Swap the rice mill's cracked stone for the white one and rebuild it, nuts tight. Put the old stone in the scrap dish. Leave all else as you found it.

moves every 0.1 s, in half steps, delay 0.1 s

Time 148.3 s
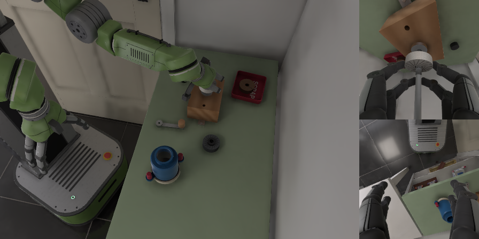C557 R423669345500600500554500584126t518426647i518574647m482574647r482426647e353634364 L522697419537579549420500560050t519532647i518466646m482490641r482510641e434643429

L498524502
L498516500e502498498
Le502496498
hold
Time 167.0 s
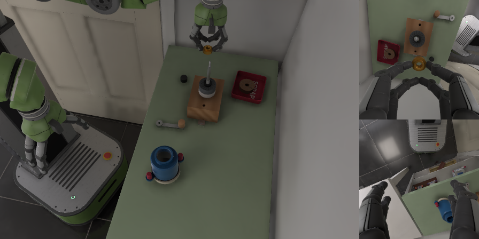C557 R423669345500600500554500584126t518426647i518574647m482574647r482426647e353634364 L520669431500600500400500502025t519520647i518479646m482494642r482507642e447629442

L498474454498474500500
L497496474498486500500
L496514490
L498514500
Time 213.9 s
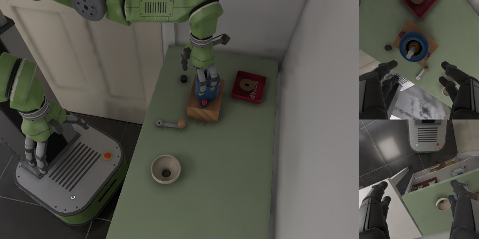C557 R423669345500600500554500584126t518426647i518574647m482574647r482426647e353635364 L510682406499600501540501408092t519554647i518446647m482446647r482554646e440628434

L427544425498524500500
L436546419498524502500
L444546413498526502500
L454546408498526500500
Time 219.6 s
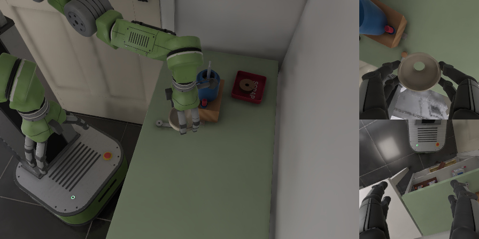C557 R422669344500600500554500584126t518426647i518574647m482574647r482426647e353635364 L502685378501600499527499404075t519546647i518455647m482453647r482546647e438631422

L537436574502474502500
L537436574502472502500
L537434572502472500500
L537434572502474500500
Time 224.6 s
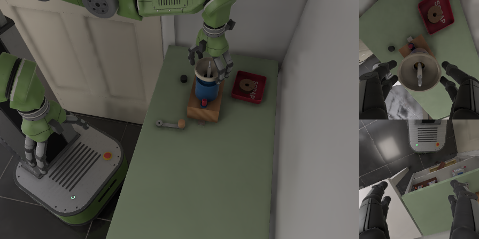C557 R423669345500600500554500584126t518426647i518574647m482574647r482426647e353635364 L521680417500600500569500428094t519555647i518445647m482445647r482555647e447628436

L492454496500496500500
L489450487502490500500t500497500i500503500m500503500r500498500
L473466469502478500500t500491499i500509500m500509500r500492499
L456490446500464500500t500489499i500513500m500513500r500489499
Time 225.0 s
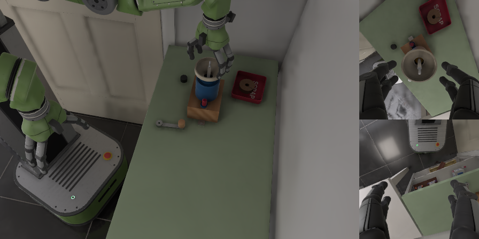C557 R423669345500600500554500584126t518426647i518574647m482574647r482426647e353635364 L520671415500600500571500430093t518554647i518445646m482446646r482554647e447624436

L443512427500452500500t500491500i500513500m500513500r500488500
L436526419500446500500t500495500i500512500m500512500r500487500
L436538419500444500500t500496500i500512500m500512500r500487500
L439550427500446502500t500496500i500512500m500512500r500488500
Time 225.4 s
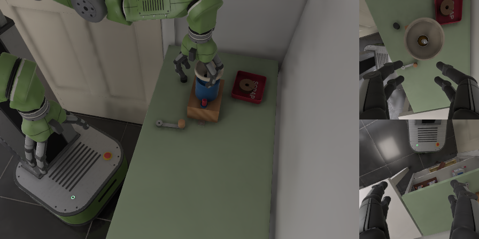C557 R422669345500600500554500584126t518426647i518574647m482574647r482426647e353635364 L509673401501600501590500457067t518542647i518460646m482461646r482541646e440628431

L452568444498458502500t500492500i500512500m500512500r500488500
L470584463498474500500t500488500i500505500m500505500r500495500
L485590483498486500500t500488500i500505500m500504500r500495500
L494588496t500499500i500503500m500503500
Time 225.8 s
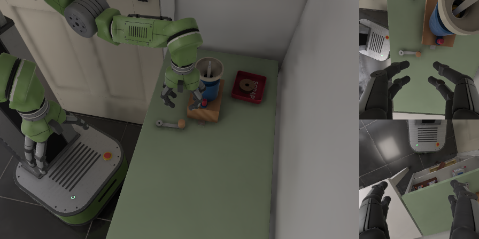C557 R422669344500600500554500584126t518426647i518574647m482574647r482426647e353635364 L499687388500600501599500486045t518534646i518473646m482473646r482527646e435639428

L498580502t500496498i500513497m500512497r500488497
L500570502t500496500i500501500m500501500r500499500
L500554502t500493499i500506498m500506498r500494498
L498536502t500501501i500495501m500495501r500504501
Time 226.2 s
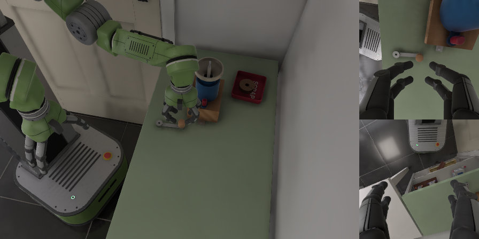C557 R423669345500600500554500584126t518426647i518574647m482574647r482426647e353635364 L499705387499600501599501489030t518527646i518481645m482480645r482520645e434645428

L498520502t500500501i500499501m500499501r500501501
Li500495502m500495502r500504502
Li500497501
Lm500498500
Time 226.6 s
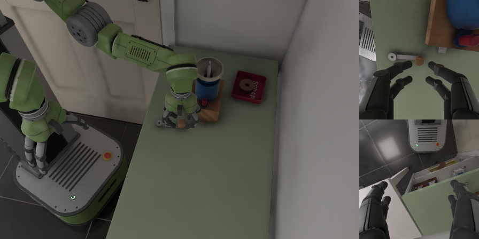C557 R422669344500600500554500584126t518426647i518574647m482574647r482426647e353635364 L499710387500600500599500489032t518525647i518477647m482477647r482523646e434646428

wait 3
L496506498500504500500
L496516494500508500500
L496526496
L498532500500502498500
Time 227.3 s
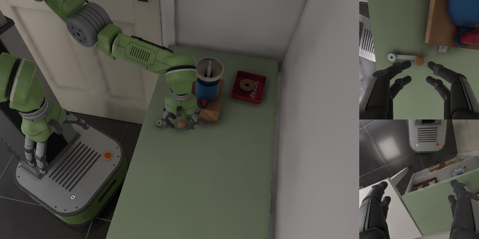C557 R422669345500600500554500584126t518426647i518574647m482574647r482426647e353635364 L498712387500600500599500486033t518525647i518475647m482475646r482524647e434647428

L498532502
L498526500t500497500i500503500m500502500r500497500
L500514500500500500500t500491500i500509500m500508500r500491500
Lt500488500i500512500m500512500r500487500
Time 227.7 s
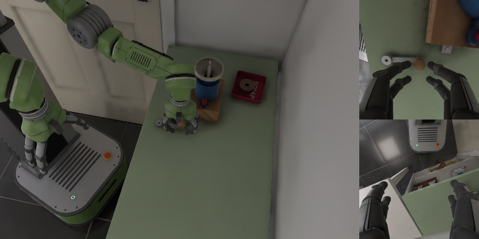C557 R422669344500600500554500584126t518426647i518574647m482574647r482426647e353635364 L498719387500600501599500485032t518524647i518476647m482476646r482524647e434648428

Lt500494500i500511500m500511500r500494500
Lt500500499i500500499m500505500r500494499
Lt500491496i500513495m500508496r500490496
L498500502t500474488i500533482m500528484r500470483
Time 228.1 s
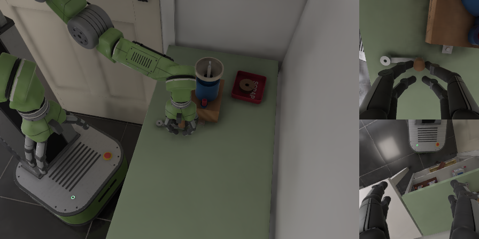C557 R422669344500600500554500584126t518426647i518574647m482574647r482426647e353635364 L499719387500600501599500485020t518518648i518482648m482487647r482514647e434648428

Lt500463478i500548466m500542468r500457467
Lt500460473i500553458m500540466r500460465
Lt500462474m500539467r500461466
Lm500539468r500461467
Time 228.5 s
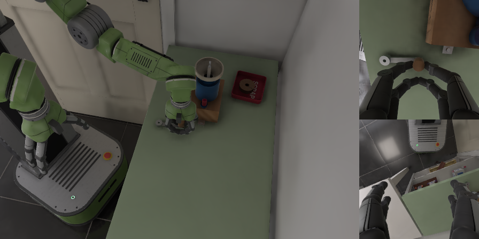C557 R423669344500600500554500584126t518426647i518574647m482574647r482426647e353635364 L498720387500600501599500485016t518514646i518483647m482495642r482504642e434648428

L498496500t500463475
L498482500
L498466500
L500440502
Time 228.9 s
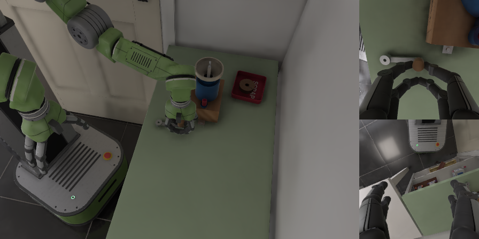C557 R423669344500600500554500584126t518426647i518574647m482574647r482426647e353635364 L498718387500600501599500485015t518514646i518483647m482495642r482504642e434648428

L498422502
L498412500
L498412500
L500412500
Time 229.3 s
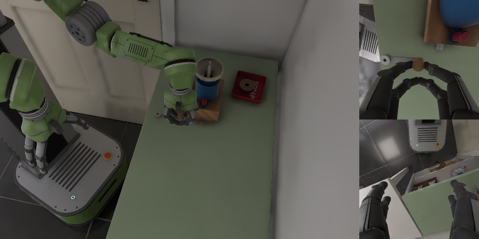C557 R422669345500600500554500584126t518426647i518574647m482574647r482426647e353635364 L498703387501600500599499485015t518514646i518483647m482495642r482504642e433645428

L500412502
L500410500
L500410502
L506412508500492502500
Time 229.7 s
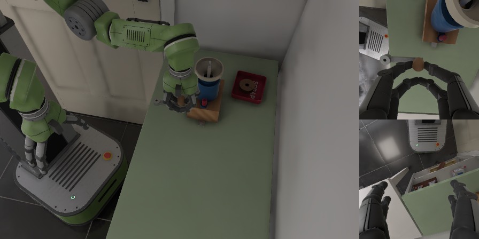C557 R423669344500600500554500584126t518426647i518574647m482574647r482426647e353635364 L499685387501600500599499485015t518514646i518483647m482495642r482504642e435638427

L519414521500482500500
L544420548502460500500
L565432575502438502500
L576456596500422502500
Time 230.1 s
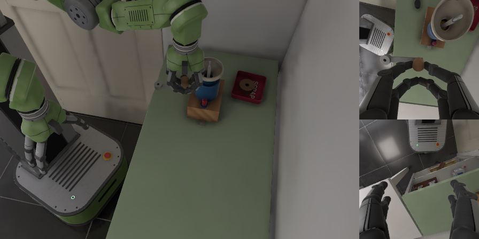C557 R422669344500600500554500584126t518426647i518574647m482574647r482426647e353635364 L503666392501600500600499501015t518514646i518483647m482495642r482504642e439628427

L577478608500412500500
L569492609502406500500
L559498607502406498500
L550502600500408498500
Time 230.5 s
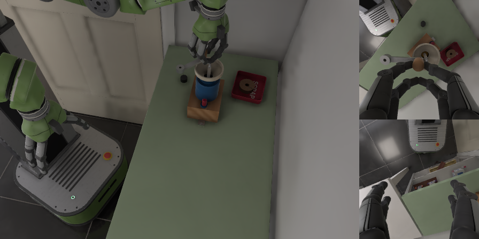C557 R423669345500600500554500584126t518426647i518574647m482574647r482426647e353635364 L520661414499600500580501560015t518514646i518483647m482495642r482504642e450624434

L538502588500414498500
L525500563502432500500
L512498539502456500500t501463476i499553457
L503498516500478498500
